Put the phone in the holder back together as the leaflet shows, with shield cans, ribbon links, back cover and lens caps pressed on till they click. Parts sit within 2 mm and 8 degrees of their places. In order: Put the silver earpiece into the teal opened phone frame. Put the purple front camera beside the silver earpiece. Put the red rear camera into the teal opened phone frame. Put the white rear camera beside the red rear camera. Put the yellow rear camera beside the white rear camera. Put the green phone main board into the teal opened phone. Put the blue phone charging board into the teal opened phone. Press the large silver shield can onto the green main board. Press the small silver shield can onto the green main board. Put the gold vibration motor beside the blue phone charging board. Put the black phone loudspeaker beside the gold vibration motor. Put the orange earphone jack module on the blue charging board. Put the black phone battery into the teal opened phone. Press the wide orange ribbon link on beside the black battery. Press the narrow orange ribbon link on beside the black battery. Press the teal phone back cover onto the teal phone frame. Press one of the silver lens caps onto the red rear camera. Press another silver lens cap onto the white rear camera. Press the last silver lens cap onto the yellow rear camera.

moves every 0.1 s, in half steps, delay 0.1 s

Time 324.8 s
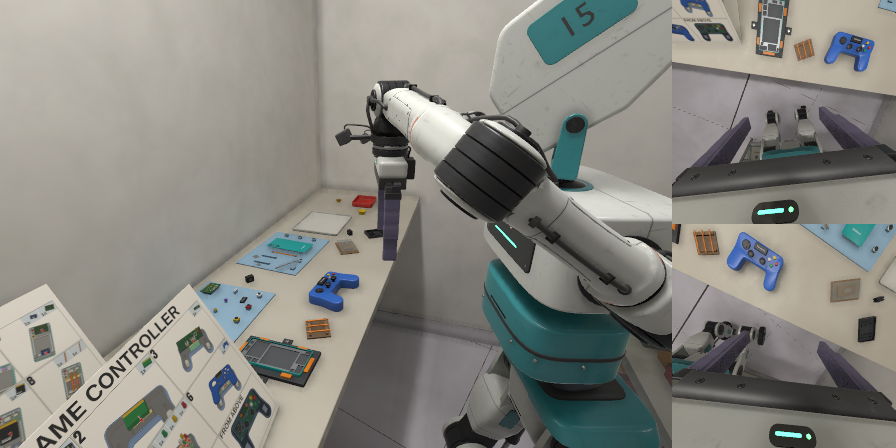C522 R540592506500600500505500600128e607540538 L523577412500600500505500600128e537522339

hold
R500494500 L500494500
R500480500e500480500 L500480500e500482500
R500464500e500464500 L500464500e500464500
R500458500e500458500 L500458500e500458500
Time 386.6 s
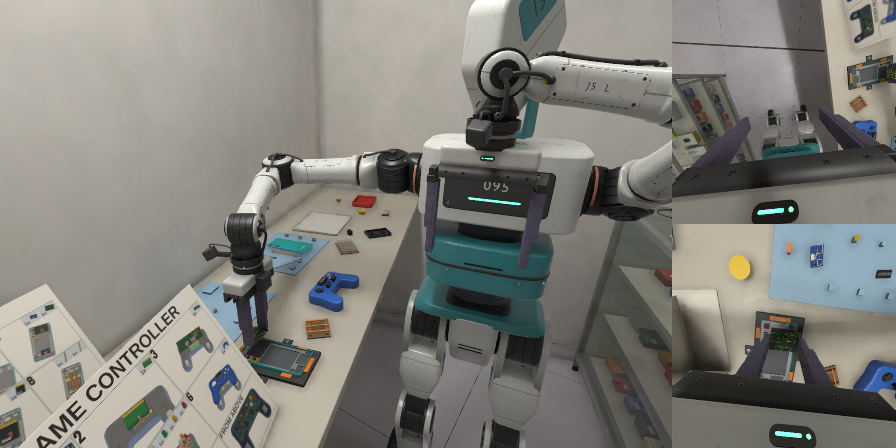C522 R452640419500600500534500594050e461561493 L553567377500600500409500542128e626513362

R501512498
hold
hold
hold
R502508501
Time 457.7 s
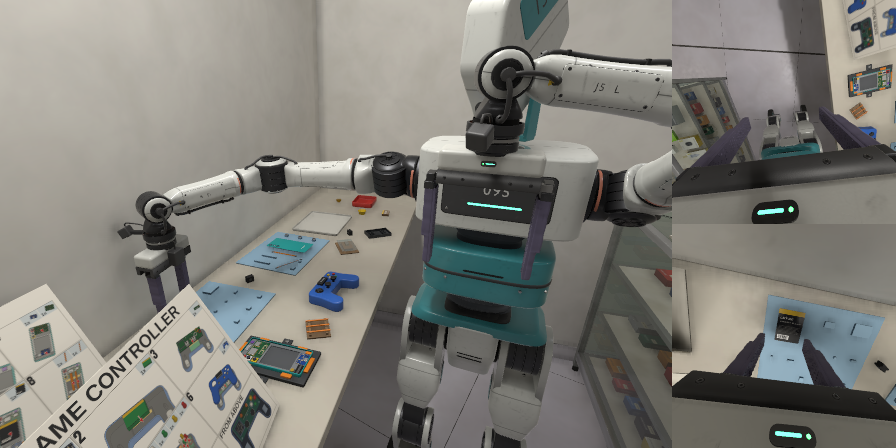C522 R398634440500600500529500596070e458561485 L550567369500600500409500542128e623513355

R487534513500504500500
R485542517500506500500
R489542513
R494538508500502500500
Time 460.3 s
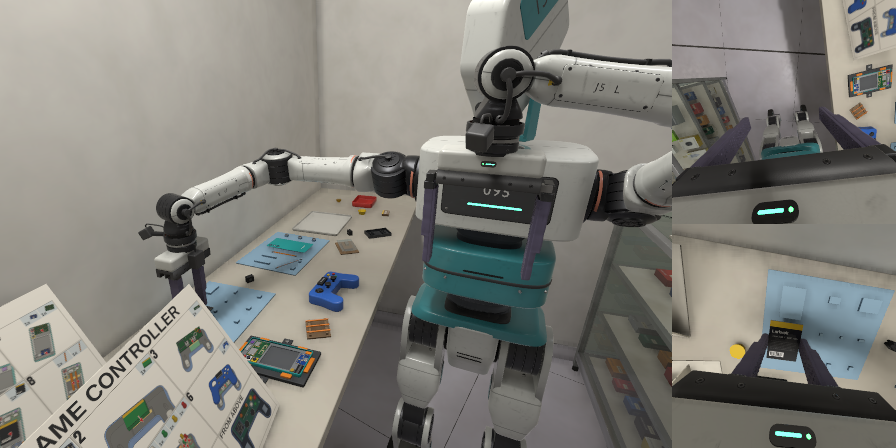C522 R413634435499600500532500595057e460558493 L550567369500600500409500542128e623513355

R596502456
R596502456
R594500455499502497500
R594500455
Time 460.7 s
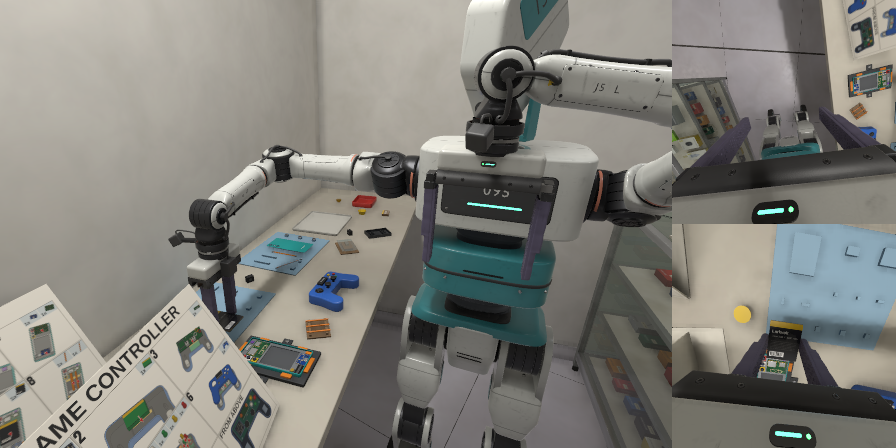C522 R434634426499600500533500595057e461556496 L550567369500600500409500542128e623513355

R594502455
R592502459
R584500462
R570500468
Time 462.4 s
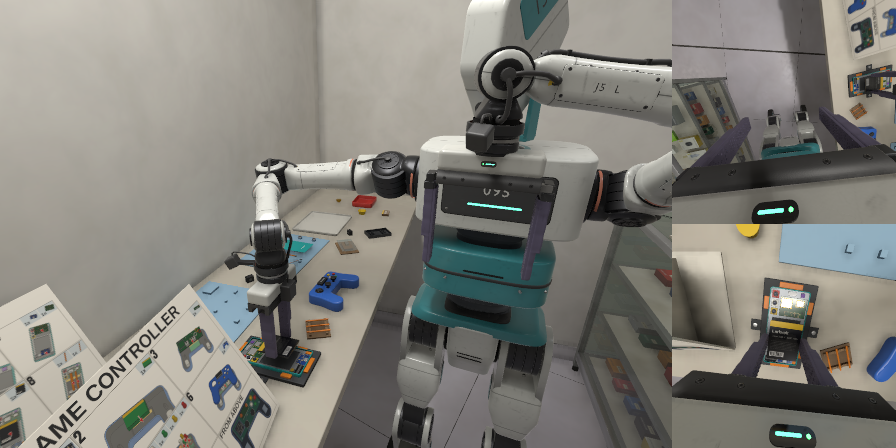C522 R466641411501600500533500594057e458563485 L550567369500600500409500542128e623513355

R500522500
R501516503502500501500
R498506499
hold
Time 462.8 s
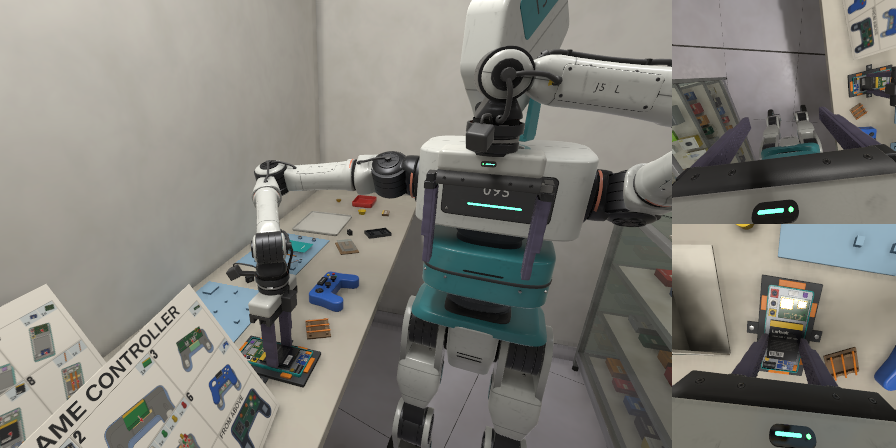C522 R466646411501600500533500594057e458564484 L550567369500600500409500542128e623513355

R500500500
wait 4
R502498501
hold
hold
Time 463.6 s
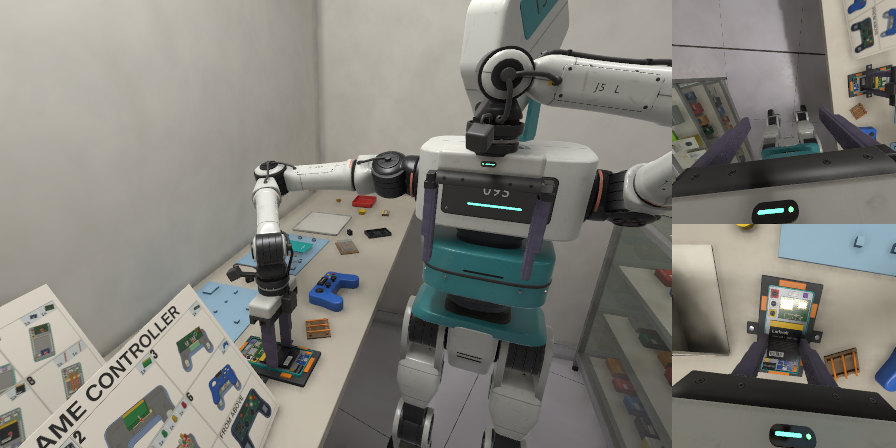C522 R466646411500600500533499594057e458564484 L550567369500600500409500542128e623513355

hold
hold
R498500499
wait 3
R500500500500500500504
hold
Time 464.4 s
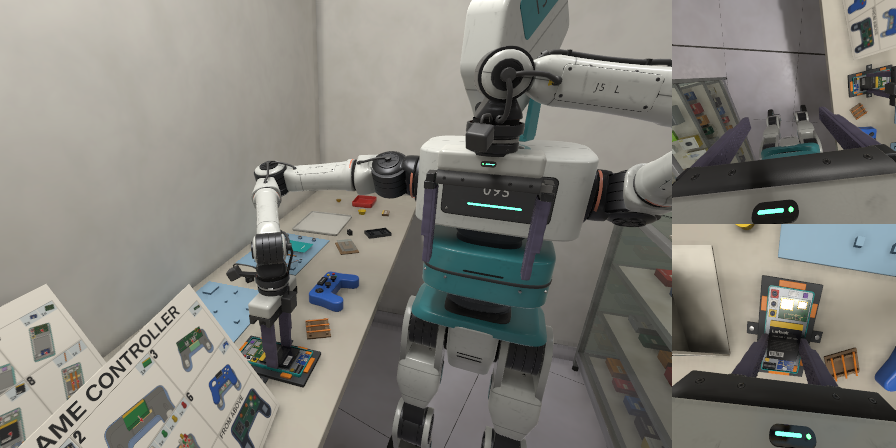C522 R466646411500600500533499594057e458564484 L550567369500600500409500542128e623513355

hold
R502498501
R502496501500500500473
hold
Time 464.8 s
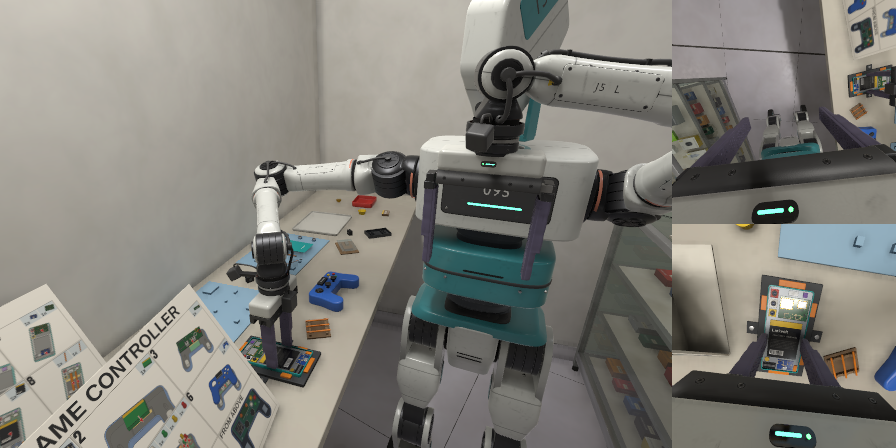C522 R466646411500600500533499594061e458564484 L550567369500600500409500542128e623513355

hold
hold
hold
hold
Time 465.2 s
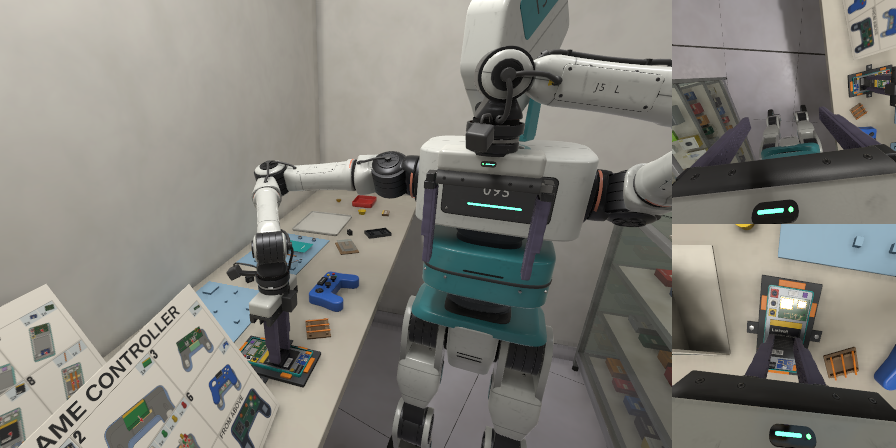C522 R466646411500600500533500594034e458564484 L550567369500600500409500542128e623513355

R500502500
R500506500
R500510500
R500508500
R500506500
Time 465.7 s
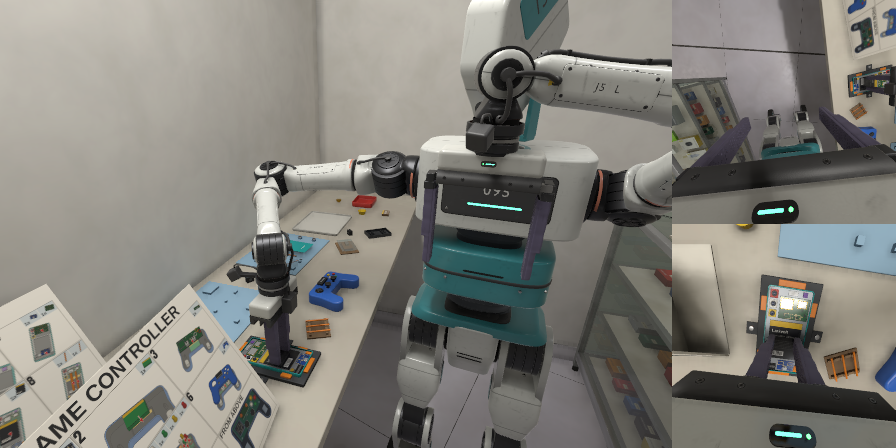C522 R466647411500600500533500594034e458564484 L550567369500600500409500542128e623513355

hold
hold
R500492500
R501476503
R497450514500502500500
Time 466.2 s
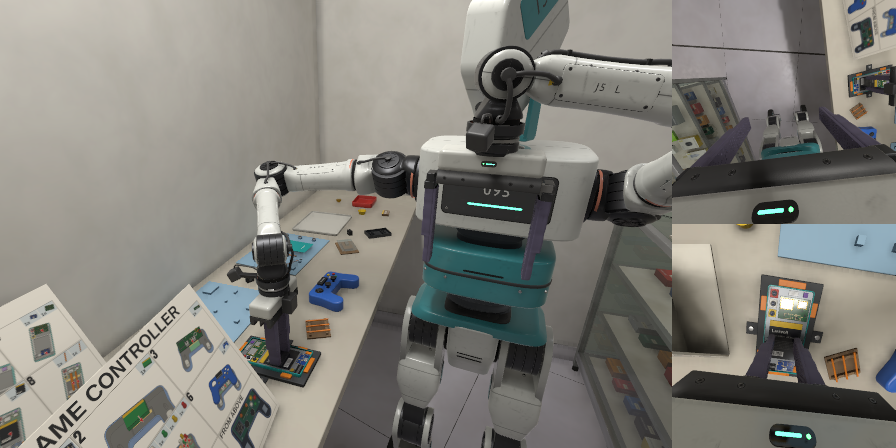C522 R466646411500600500533500594034e458564484 L550567369500600500409500542128e623513355

R493436532500506500540
R488450563500510500540
R482474589500516500540
R480490602500518500540
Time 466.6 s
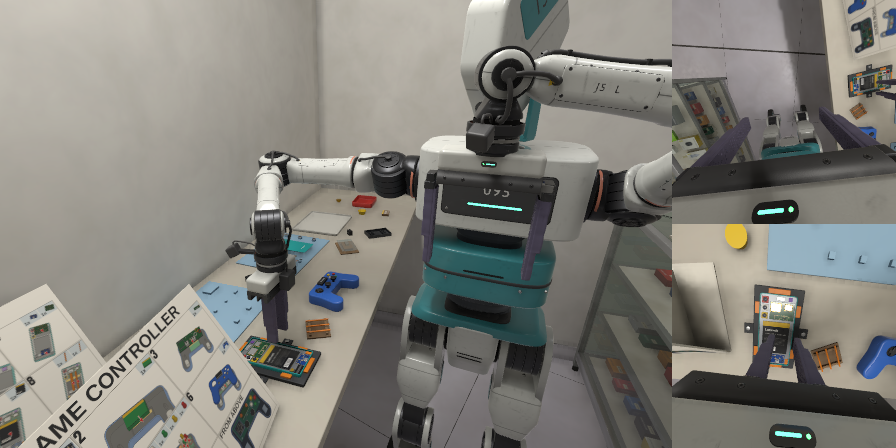C522 R465635419500600500538500593034e460558493 L550567369500600500409500542128e623513355

R480496606501518498540e557448591
R479500608501520498540
R478500606500520500529
R478500607502518501500
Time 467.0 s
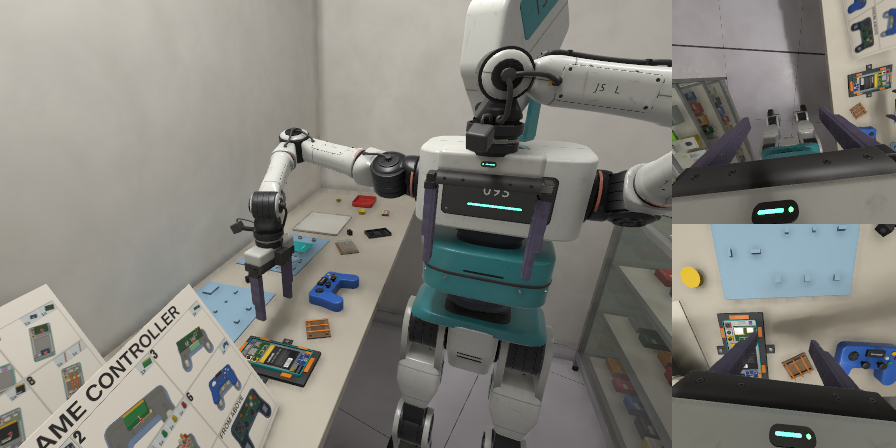C522 R460634442500600499551500586106e473545514 L550567369500600500409500542128e623513355

R479500608501518498500e572466556
R478500607501520498500
R478500607502520501500
R478500606502520501500
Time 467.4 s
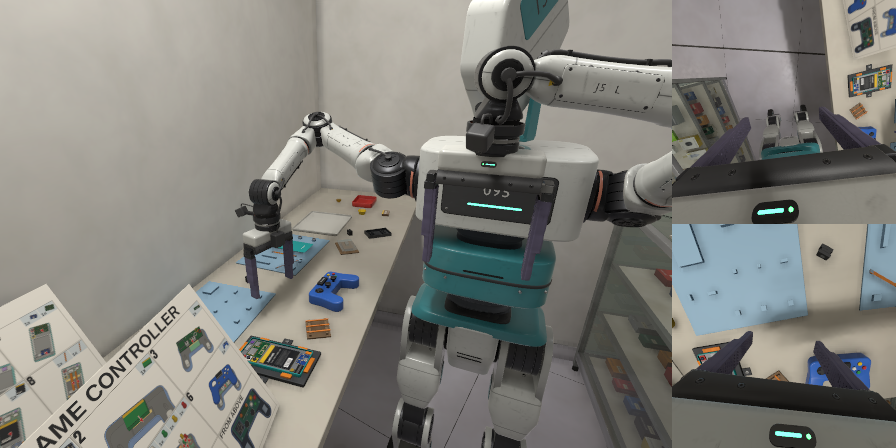C522 R455634466500600499563500578114e489537527 L550567369500600500409500542128e623513355

R478500606500518500500e559490530
R479500604500518500500e551496523
R481500600502518501500e541496516
R482500585502516501500e531502513
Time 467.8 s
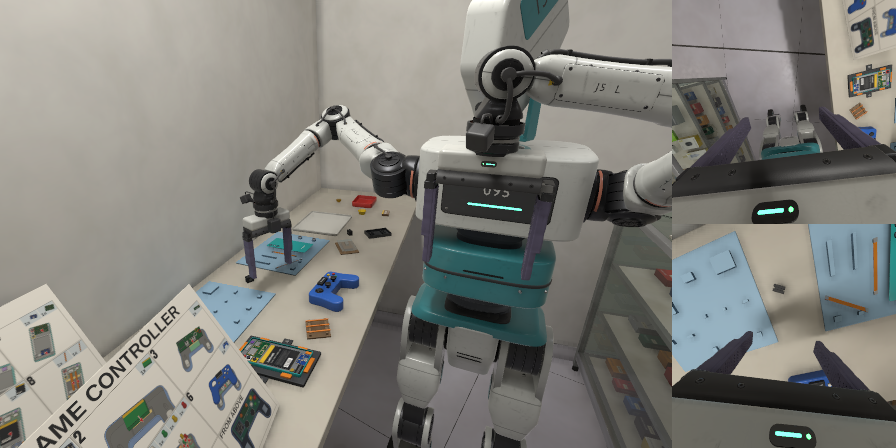C522 R450634490500600499574501568114e502533533 L550567369500600500409500542128e623513355

R487500567503512499500
R491500545503508499500
R494500526
R496500512500502500500
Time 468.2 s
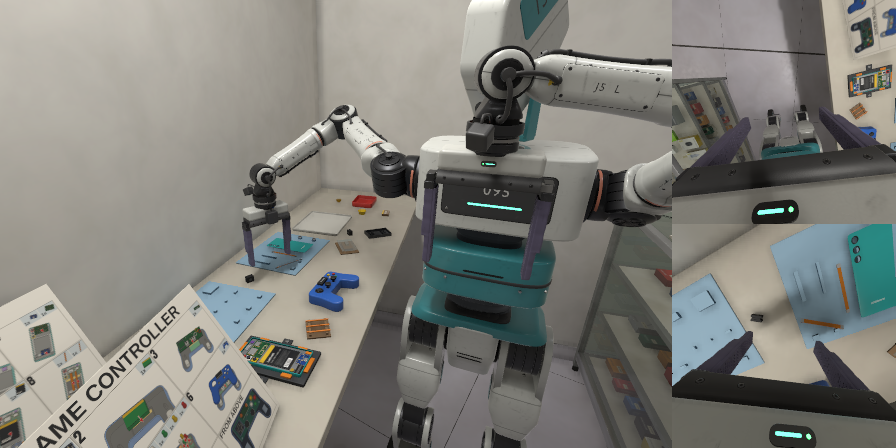C522 R447634505500600500580500560114e507534536 L550567369500600500409500542128e623513355

hold
hold
hold
B495500500
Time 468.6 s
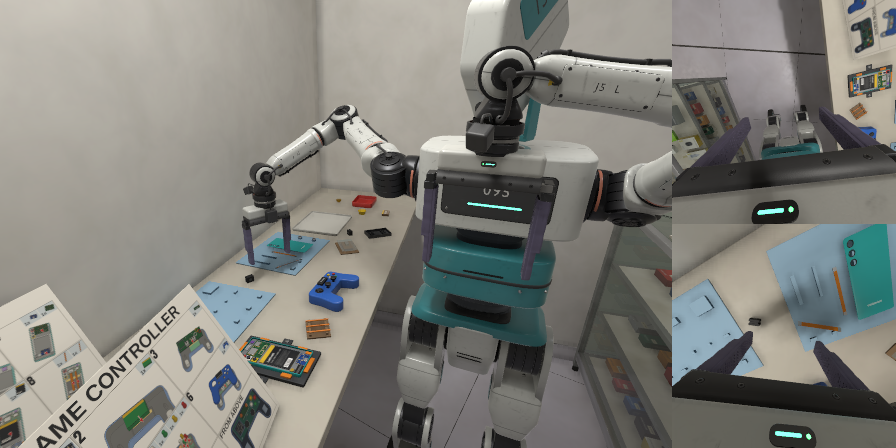C522 R447634507500600500580500559114e508534536 L550567369500600500409500542128e623513355

B483500499
B468500499
B458500498
B456500498
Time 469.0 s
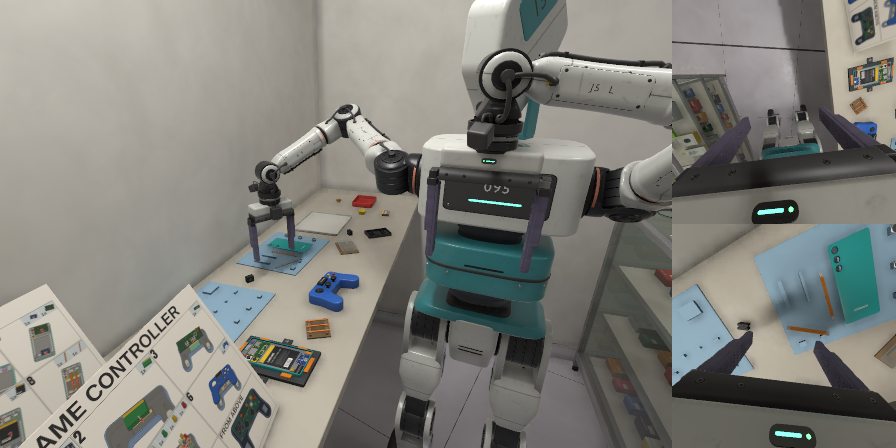C522 R451634516501600500581499559114e511534542 L554567377500600500409500542128e626513361

B463500498
B478500499
hold
hold
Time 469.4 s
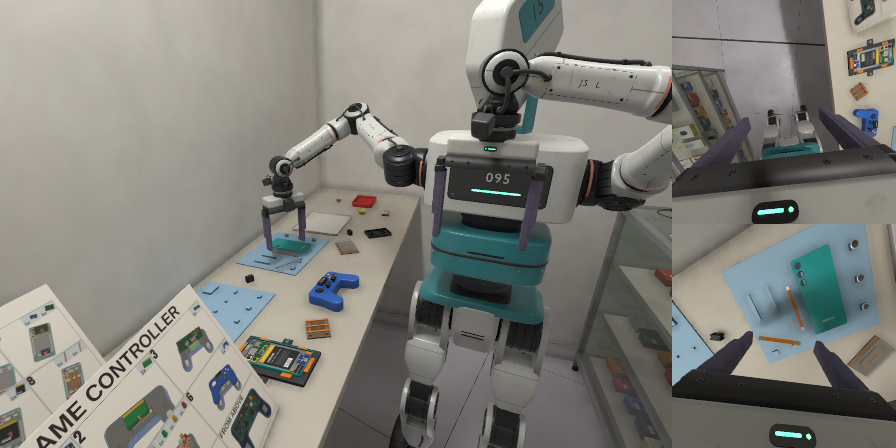C522 R457634530500600499581500559114e518534557 L560567391500600499409500542128e632512376

hold
hold
hold
hold
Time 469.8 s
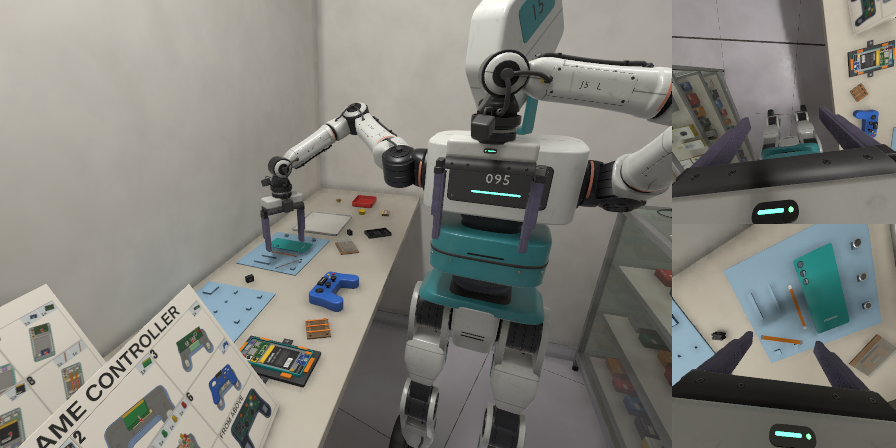C522 R456634528500600500581500559114e518534557 L559567390500600500409500542128e632513375

hold
R503512495
R506526487
R510540480
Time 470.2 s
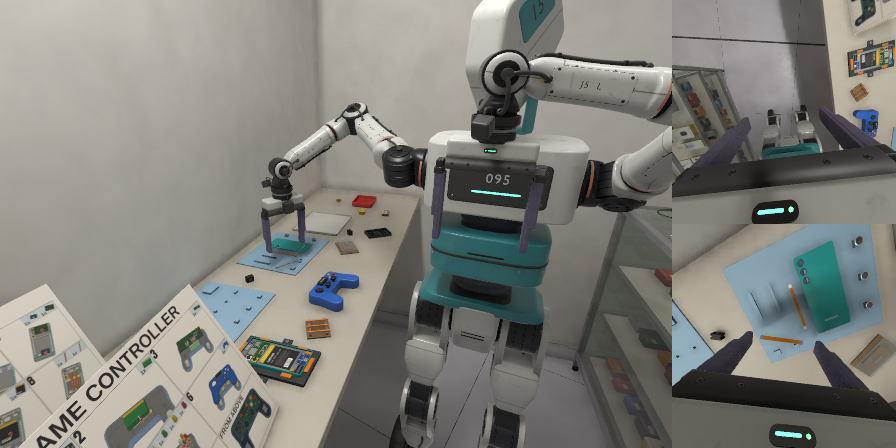C522 R457636528500600500581500559114e517534557 L559567390500600500409500542128e632513375

R512550477
R511550483
R506542492
R502530496
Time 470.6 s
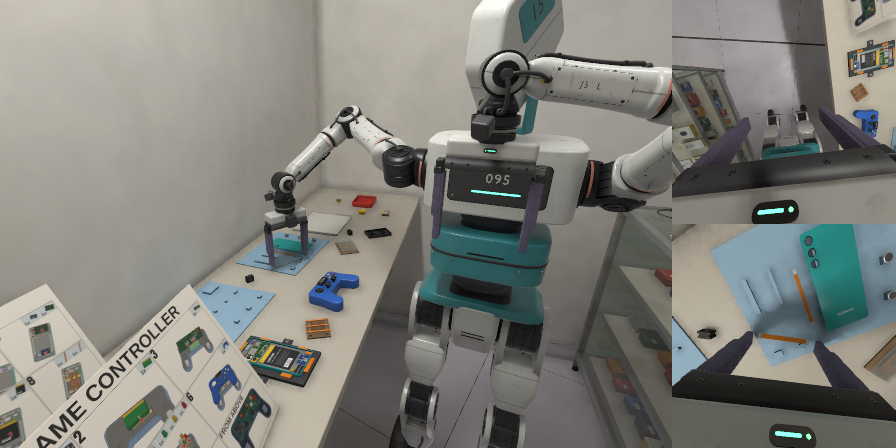C522 R459646524501600500581500559114e513536556 L559567390500600500409500542128e632513375

R500522500e493512501
R500512500e497508501
Re500502500
hold
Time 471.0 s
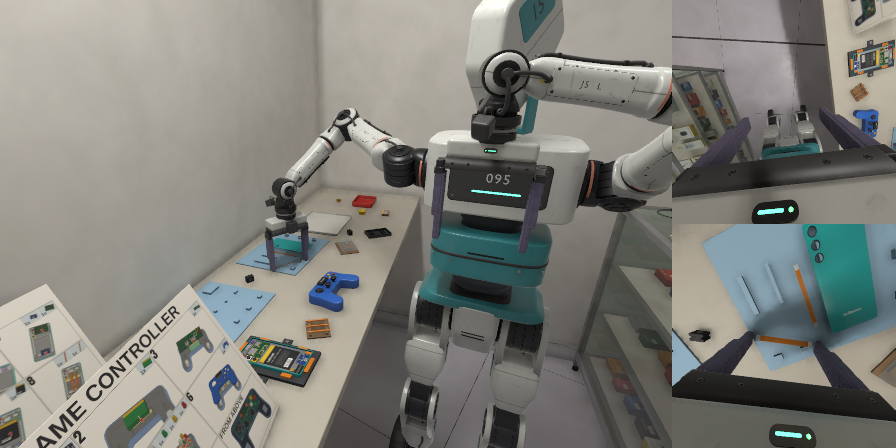C522 R459650523500600500581500559114e511539556 L559567390500600500409500542128e632512375

R500502500500498500485
hold
hold
hold
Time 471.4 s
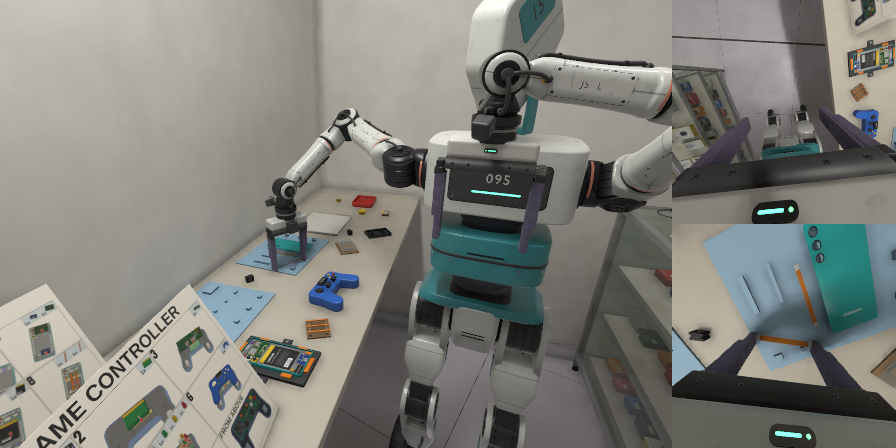C522 R459650523500600500580500559101e511539556 L559567390500600500409500542128e632513375

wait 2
R497498505
R494496508
R493500510
R494504508500500500505
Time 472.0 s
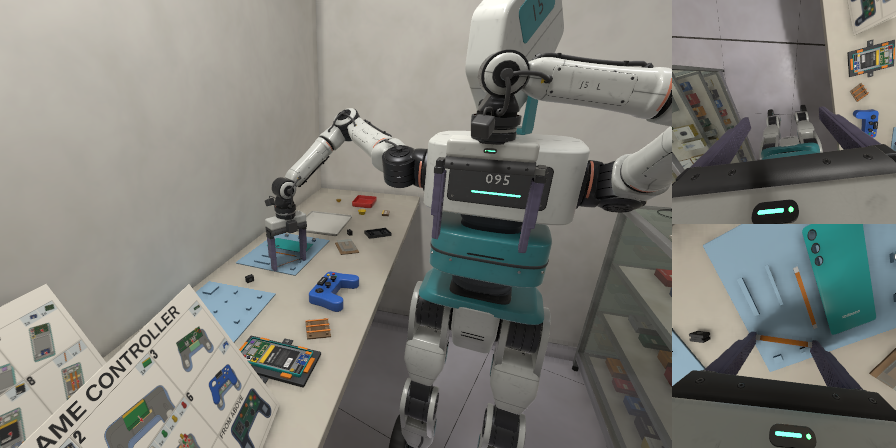C522 R459650524500600500580500560102e511538556 L559567390500600500409500542128e632513375

hold
hold
hold
hold
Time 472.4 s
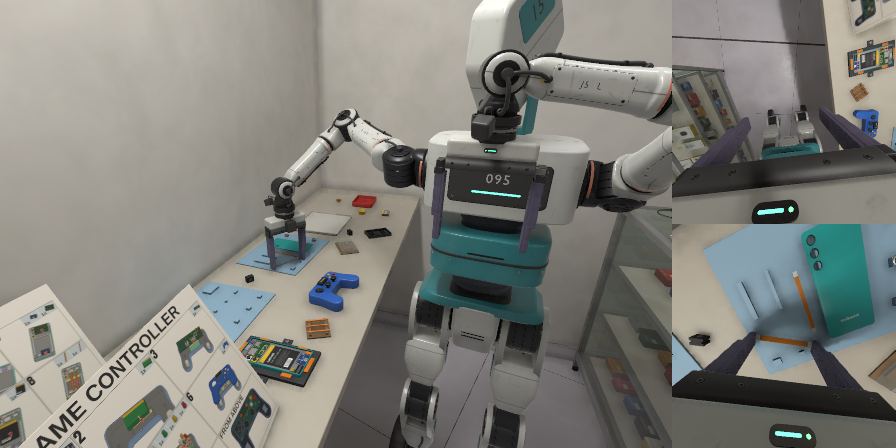C522 R458650526500600500580500560107e511539556 L559567390500600500409500542128e632513375

hold
hold
R500502500500500500493
hold
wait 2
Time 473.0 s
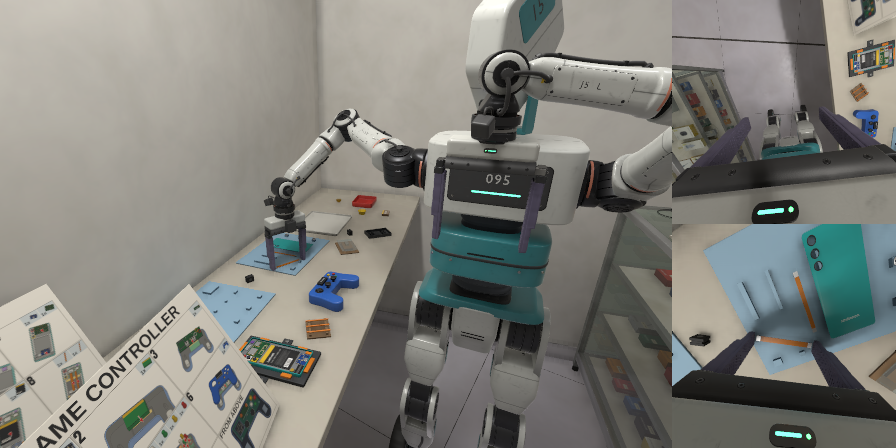C522 R458650525500600500580500560100e511539556 L559567390500600500409500542128e632513375

hold
hold
R502490501
R500474500
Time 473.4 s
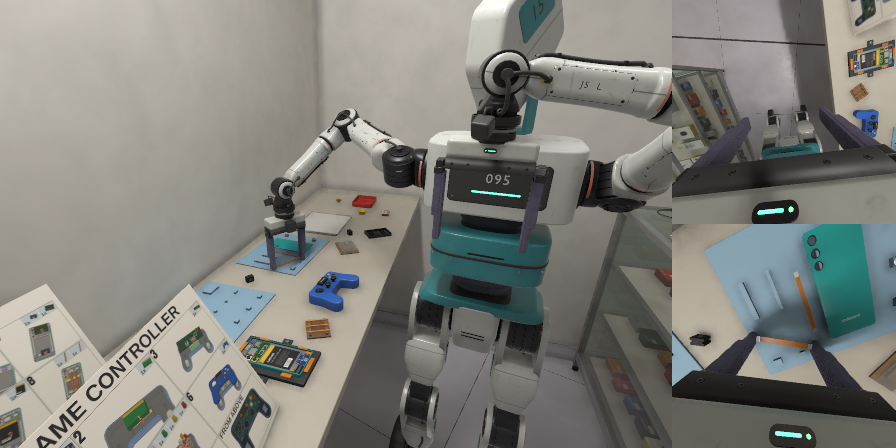C522 R458650525500600500580500560101e511539556 L559567390500600500409500542128e632513375

R501448494500502500500
R502432483500506500500e521476502
R503440454500512500500e507484499
R505458422500518500500
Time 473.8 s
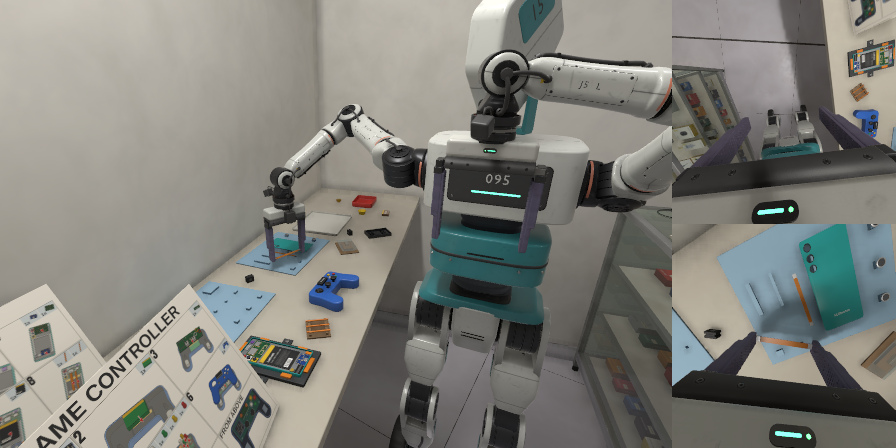C522 R458640524500600500582500558101e515535556 L559567390500600500409500542128e632513375

R505480404500524500500
R505494395500526500500
R506500394498526499500
R506502394498526499500e436522468
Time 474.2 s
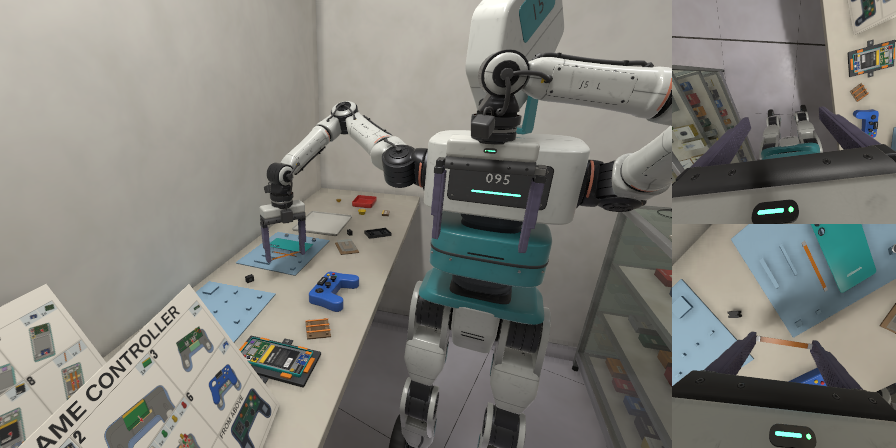C522 R459634504499600501590500543101e506533552 L559567390500600500409500542128e632512375

R506500394498526499500e434530462
R506500394500526500500e432532457
R507500396500526500500
R505500395498526499500
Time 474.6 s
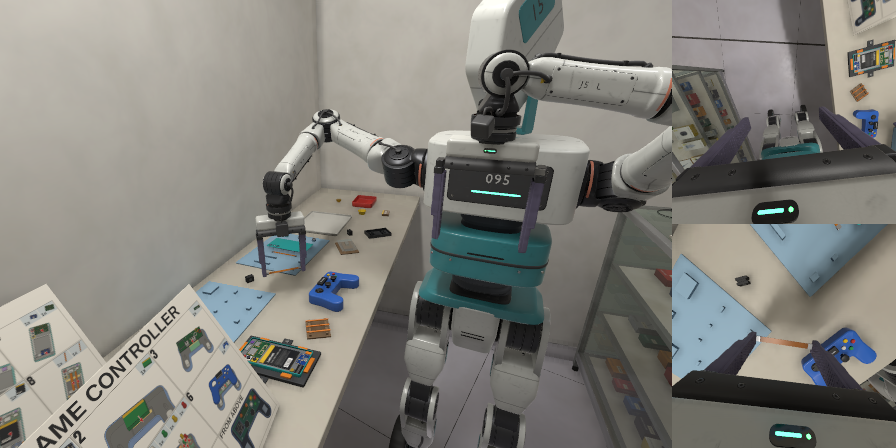C522 R461634480500600501597500524101e491539542 L559567390500600500409500542128e632513375

R506500394498528499500
R506500394499526502500
R505502395499526502500
R505500395500526500500
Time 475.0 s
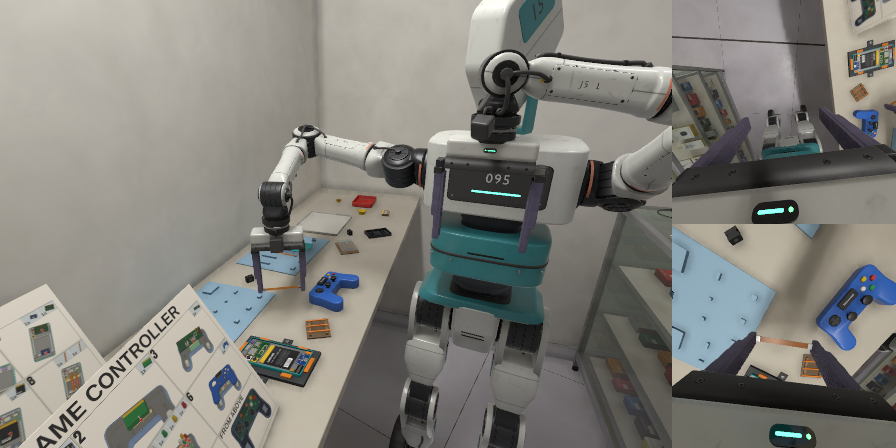C522 R462634456500600500600500504101e477549528 L559567390500600500409500542128e632512375

R506500394500526500500
R506500394499526502500
R506500398499526502500
R505500404497524501500e486534408
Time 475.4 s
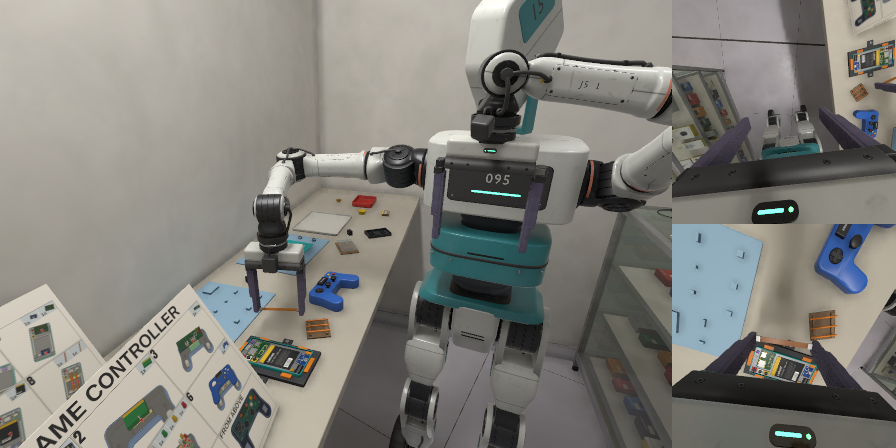C522 R464634433500600501599500483101e468562507 L559567390500600500409500542128e632512375

R505500420499520502500
R504500435499516502500
R504500457497510501500
R501500476497506501500
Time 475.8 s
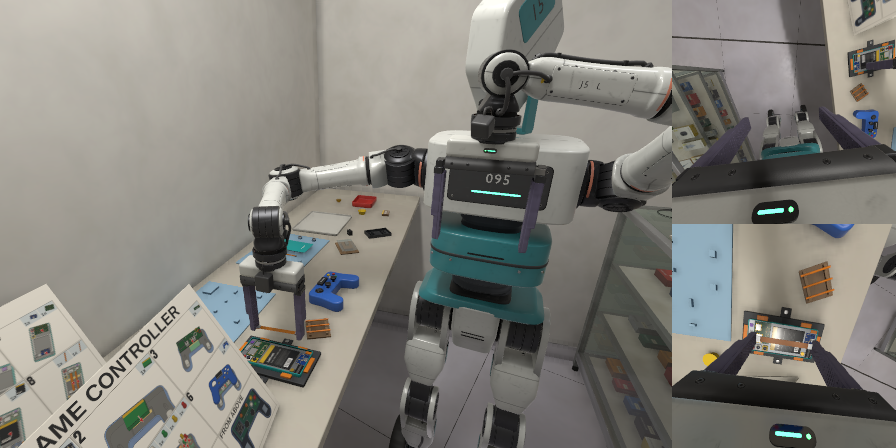C522 R465634414500600501595500467101e466569489 L559567390500600500409500542128e632512375

R501500489500502500500
hold
hold
hold
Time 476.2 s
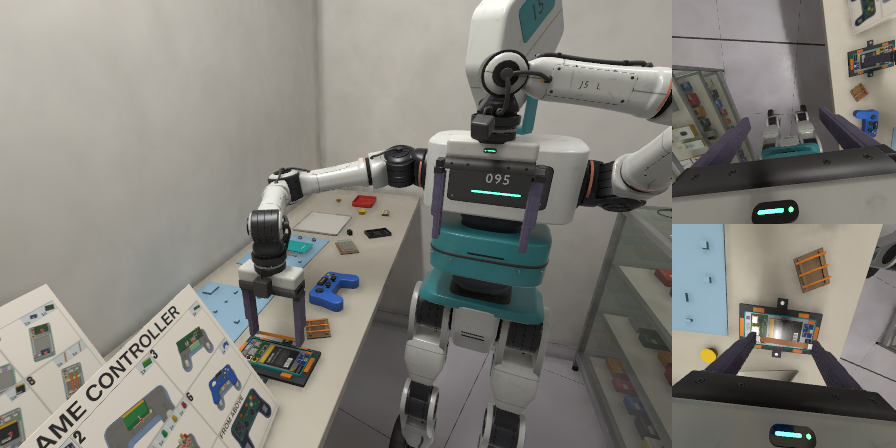C522 R465634411500600500594500465101e466570486 L559567390500600500409500542128e632512375

hold
hold
R498500499
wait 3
R500510500
R500520500
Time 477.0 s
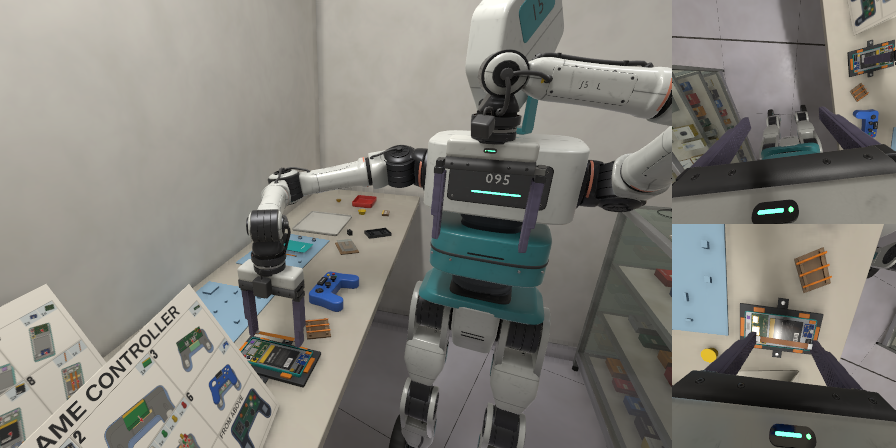C522 R465634411500600500594500465101e466570486 L559567390500600500409500542128e632513375

R502534501
R504542500
R503540499497502501500
R502532501
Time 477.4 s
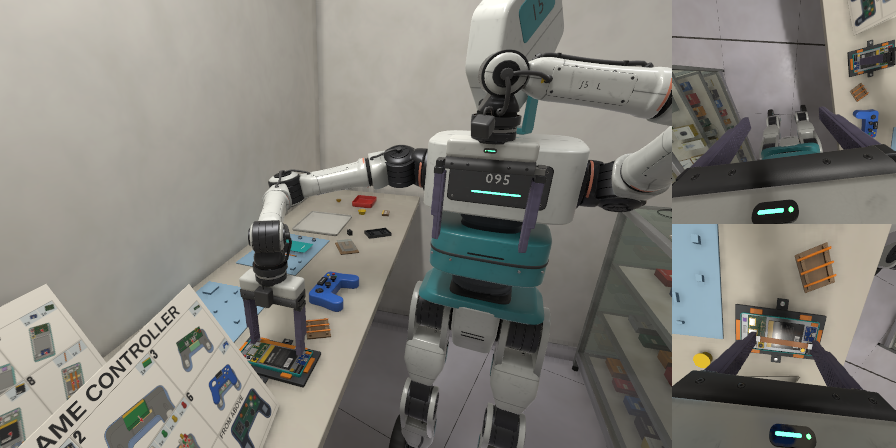C522 R466641411500600500594500465101e466572486 L559567390500600500409500542128e632513375

R499522502500500500500
R500516500
R501508498
hold
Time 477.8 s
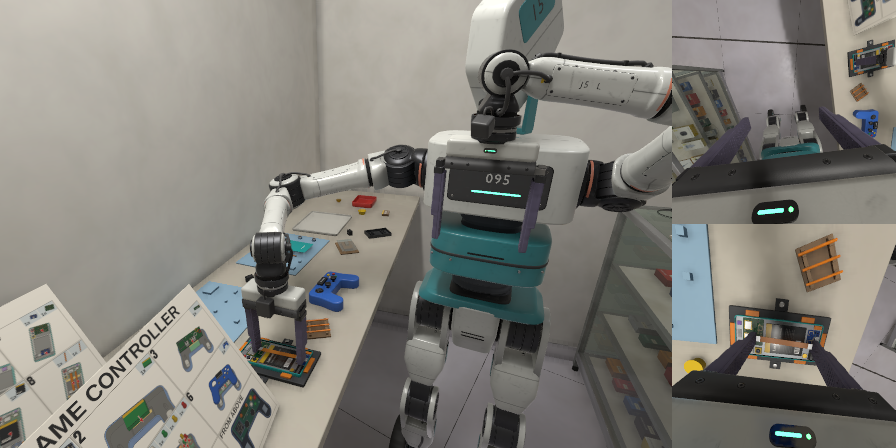C522 R466646411500600500594500465101e466573486 L559567390500600500409500542128e632513375

R500500500
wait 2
R500500500500500500503
hold
R500496500
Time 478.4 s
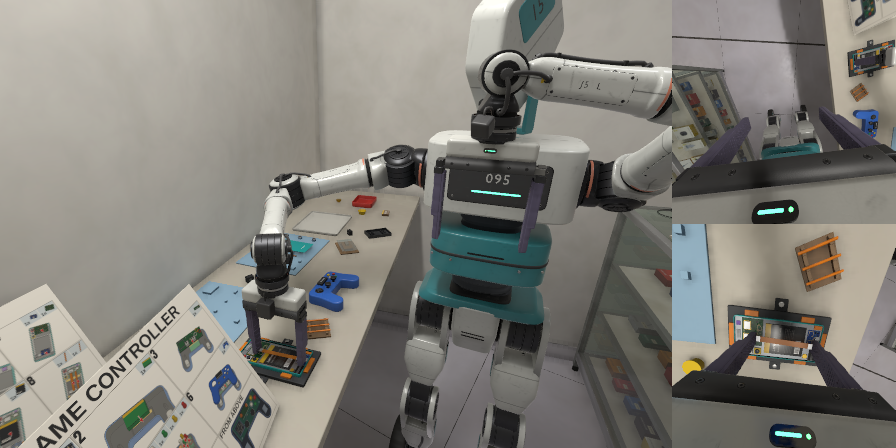C522 R466647411500600500594500465101e466573486 L559567390500600500409500542128e632513375

R502492501
R502490501500500500473
hold
hold
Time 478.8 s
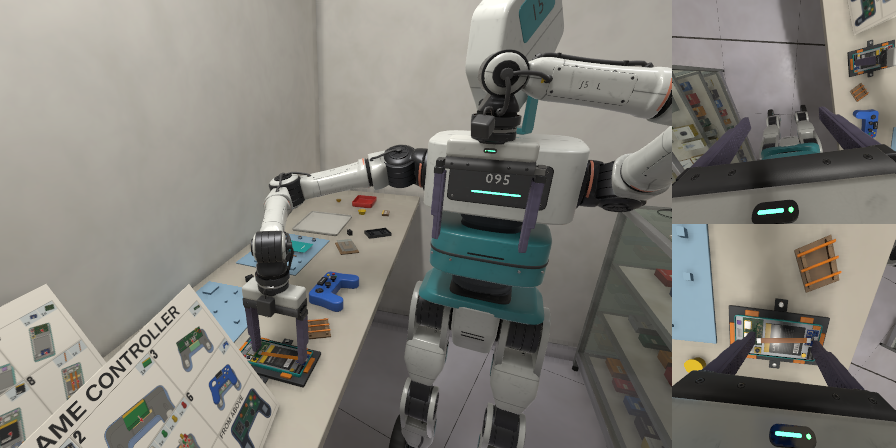C522 R466645411500600500594500465103e466573486 L559567390500600500409500542128e632513375

hold
hold
hold
R500504500
R500512500
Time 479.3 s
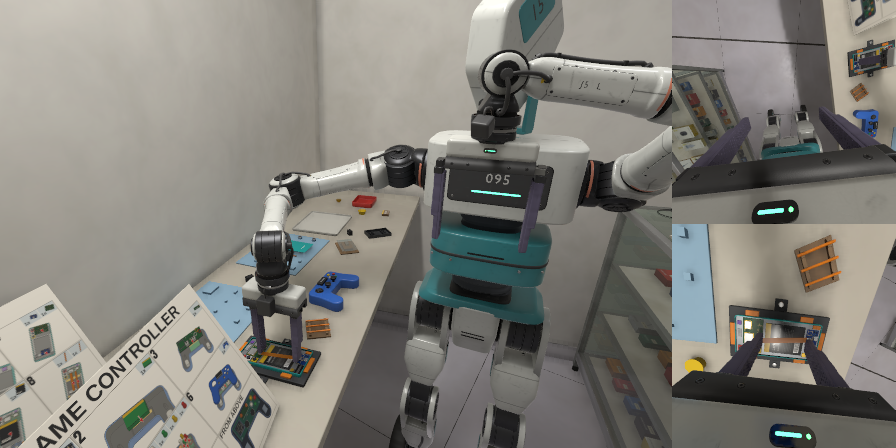C522 R466645411500600500594500465077e466573486 L559567390500600500409500542128e632513375

R500518500
R500516500
R499520502
hold
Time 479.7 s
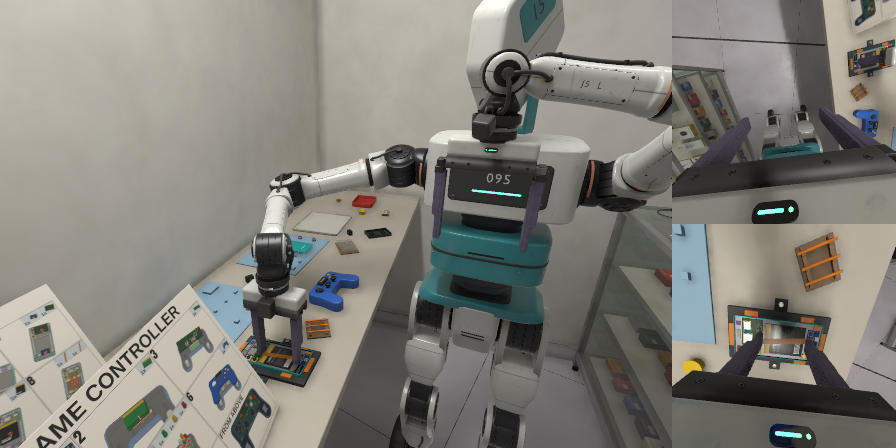C522 R466647411500600499593500465077e466573486 L560567390500600500409500542128e632512375

hold
R499506502
R499494502
R499482502500498500500
R502474501500492500460
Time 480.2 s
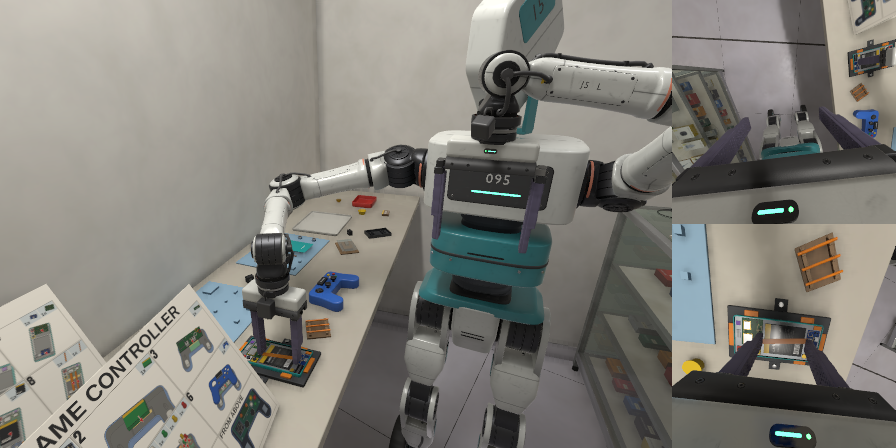C522 R466646411500600500594500465077e466573486 L559567390500600500409500542128e632513375

R500480500500480500460
R498492499500466500460
R500498500500450500500
R500500500500438500500
